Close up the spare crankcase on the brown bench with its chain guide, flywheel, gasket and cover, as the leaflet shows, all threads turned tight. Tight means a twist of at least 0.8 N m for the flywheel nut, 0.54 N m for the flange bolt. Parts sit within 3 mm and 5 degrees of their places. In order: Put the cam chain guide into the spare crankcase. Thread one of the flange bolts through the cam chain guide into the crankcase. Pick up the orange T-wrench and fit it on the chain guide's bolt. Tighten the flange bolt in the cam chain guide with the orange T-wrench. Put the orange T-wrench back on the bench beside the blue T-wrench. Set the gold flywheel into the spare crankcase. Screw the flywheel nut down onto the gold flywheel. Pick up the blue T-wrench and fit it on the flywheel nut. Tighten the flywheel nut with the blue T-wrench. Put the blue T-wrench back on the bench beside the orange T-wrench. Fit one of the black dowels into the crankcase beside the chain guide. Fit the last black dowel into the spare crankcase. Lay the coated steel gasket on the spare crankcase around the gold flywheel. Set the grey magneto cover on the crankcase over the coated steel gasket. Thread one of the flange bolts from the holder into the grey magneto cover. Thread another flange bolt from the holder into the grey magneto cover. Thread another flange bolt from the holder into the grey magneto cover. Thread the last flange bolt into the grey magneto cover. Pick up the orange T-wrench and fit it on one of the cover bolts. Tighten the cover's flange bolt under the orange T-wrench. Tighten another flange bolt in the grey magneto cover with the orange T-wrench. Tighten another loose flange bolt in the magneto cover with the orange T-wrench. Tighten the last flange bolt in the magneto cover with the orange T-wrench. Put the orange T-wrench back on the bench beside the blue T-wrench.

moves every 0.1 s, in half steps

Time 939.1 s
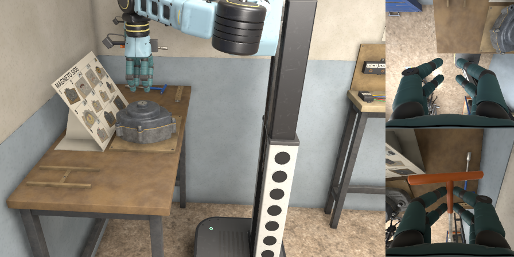C528 R429605657501600500516500599007t518489631i519512630m481512631r481489631e505538655 L465582466500600500507500600024t518520631i519480631m481481631r481520630e522533414

R502550500e498552498 L504552499e496550501
R503548497e498552498 L504550499e496550501
R503550497e498552498 L504550499e496550501
R504546499e498552498 L504548499e496550501
R502548500e498552498 L504552499e496550501
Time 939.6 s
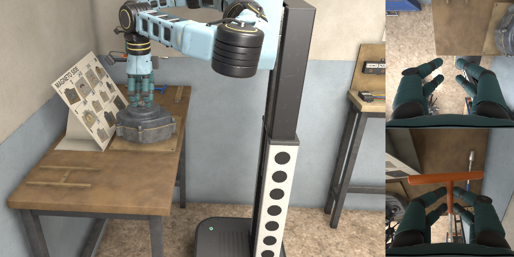C528 R429616657501600500516500599007t518489631i519512630m481512631r481489631e505549655 L465593466500600500507500600024t518520631i519480631m481481631r481520630e522544414

R502548500e498552498 L502550500e496550501
R502550500e498552498 L502552500e496552501
R502552500e498556498 L502552498e496554501
R502554500e498558498 L504558499e496556501
R503554497e498558498 L504558499e496556501
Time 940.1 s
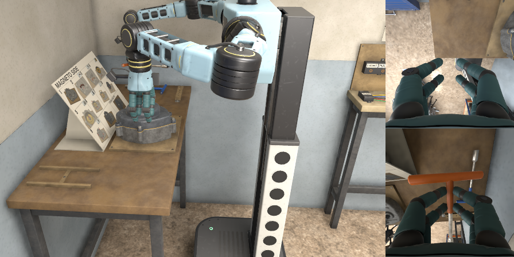C528 R429626657501600500516500599007t518489631i519512630m481512631r481489631e505560655 L465603466500600500507500600024t518520631i519480631m481481631r481520630e522555414

R503552497e498556498 L504556499e496554501
R504550499e498554498 L502552500e496552501
R502550500e498554498 L502550498e496552501
R502552500e498554498 L502552500e496552501
R502554500e498556498 L502554500e496554501
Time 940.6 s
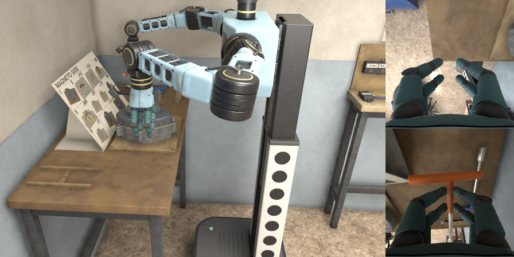C528 R429639657501600500516500599007t518489631i519512630m481512631r481489631e505572655 L465616466500600500507500600024t518520631i519480631m481481631r481520630e522567414

R502552500e498556498 L502556500e496554501
R502548500e498554498 L504552499e496554501
R502538500e500550500 L504542499e496550501
R504526499e500538500 L504528499e496538501
R503514497 L502516500
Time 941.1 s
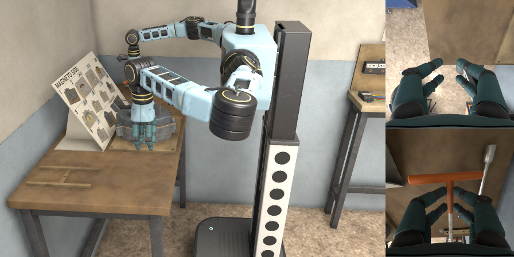C528 R429648657501600500516500599007t518489631i519512630m481512631r481489631e505583656 L465625466500600500507500600024t518520631i519480631m481481631r481520630e522578414

L502506498
R502500500
hold
hold
hold
R503520497
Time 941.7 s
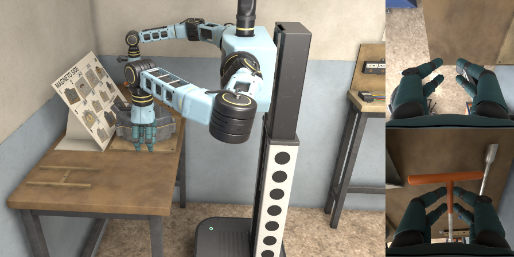C528 R429650657501600500516500599007t518489631i519512630m481512631r481489631e505584656 L465627466500600500507500600024t518520631i519480631m481481631r481520630e522579414

R503542497
R503558497
R502560500
R502546500
R504532499
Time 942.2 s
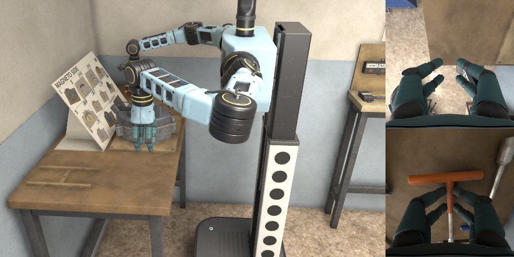C528 R429660657501600499516500599007t518489631i519512630m481512631r481489631e504588654 L465627466500600500507500600024t518520631i519480631m481481631r481520630e522579414

R504518499
R504514499
R502514500t500513494i500480491r500522488
R502514500
R502510500
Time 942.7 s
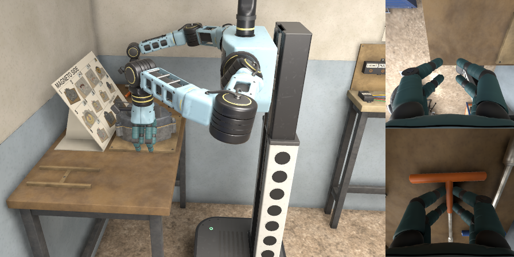C528 R429664656501600500516500599007t518488631i519511630m481511630r481488631e503589654 L465627465500600501507500600024t518520631i519480631m481481631r481520630e522579414

hold
hold
Rt500507497i500490496m500489495r500512494
Rt500499500i500499500m500499500r500499500
Rt500498500i500502500m500502500r500498500
R502504500t500496500i500504500m500504500r500496500
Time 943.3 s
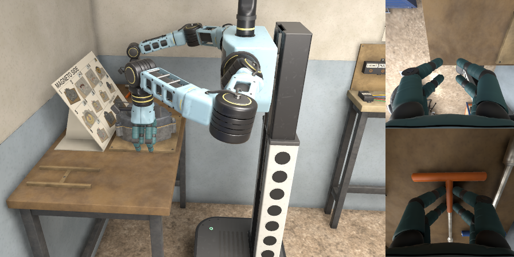C528 R429664657501600500516500599010t518487631i519513630m481513631r481487631e503589654 L465627465500600500507500600024t518520631i519480631m481481631r481520630e521579414

Rt500492500i500508500m500508500r500491500
R502504500500500500500t500491500i500509500m500509500r500490500
Rt500491500i500507500m500506500r500490500
Rt500493501i500505501m500504501r500493500
R504500501m500503501r500495500
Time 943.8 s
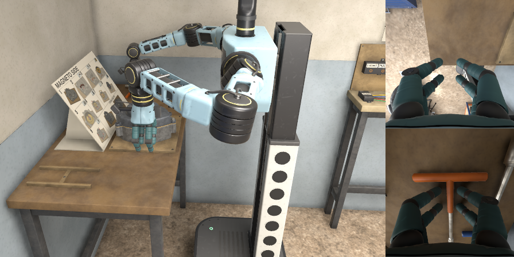C528 R429664656500600500516500599027t518477631i519521630m481520631r481477631e503590654 L465627465500600501507500600024t518520631i519480631m481481631r481520630e521579414

R504494501t500501500i500498500m500498500r500503500
R502484502t500508498i500489497m500488497r500514497
R502470500t500514496i500480493m500480493r500522493
R502458500t500514495i500480492m500480492r500521492
R502454498t500495502i500508503m500509503r500492503
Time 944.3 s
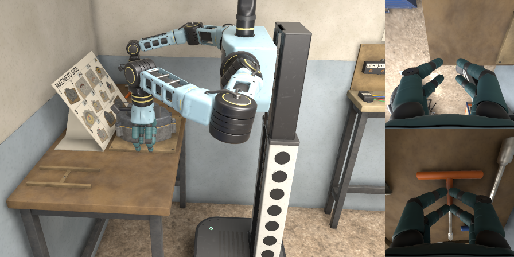C528 R429660657501600500516500599000t518490627i519504625m481506626r481493626e504588654 L465627466500600500507500600024t518520631i519480631m481481631r481520630e522579414

R502460500m500515505r500486505
R502472500
R502484500
R502492500
hold
